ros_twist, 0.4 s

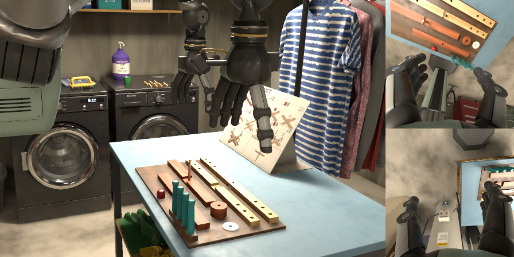R 415 -337 379, 0 0 -100, 0 100 0, 126, tips 0 -75 145, 23 74 147, 0 74 147, -23 74 147. L 498 92 323, 0 0 -100, 32 -95 0, 96, tips 0 59 146, 23 -54 147, 0 -54 147, -23 -54 147. Base. Camera 82 -922 580, 36 89 -29, 93 -37 2

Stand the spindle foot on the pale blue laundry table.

right_twist: {linear: {x: 0.000, y: 0.000, z: 0.000}, angular: {x: 0.00, y: 0.00, z: 0.00}}
right_gripper: {position: 0.126}
right_thumb: {thumb_x: 0.000, thumb_y: 0.000, thumb_z: 0.000}
right_index: {index_x: 0.000, index_y: 0.000, index_z: 0.000}
right_middle: {middle_x: 0.000, middle_y: 0.000, middle_z: 0.000}
right_ring: {ring_x: 0.000, ring_y: 0.000, ring_z: 0.000}
left_twist: {linear: {x: 0.024, y: 0.101, z: -0.124}, angular: {x: 0.00, y: 0.01, z: 0.61}}
left_gripper: {position: 0.070}
left_thumb: {thumb_x: 0.000, thumb_y: -0.022, thumb_z: -0.002}
left_index: {index_x: 0.000, index_y: 0.032, index_z: 0.000}
left_middle: {middle_x: 0.000, middle_y: 0.032, middle_z: 0.000}
left_ring: {ring_x: 0.000, ring_y: 0.032, ring_z: 0.000}
cmd_vel: {linear: {x: 0.000, y: 0.000}, angular: {z: 0.000}}
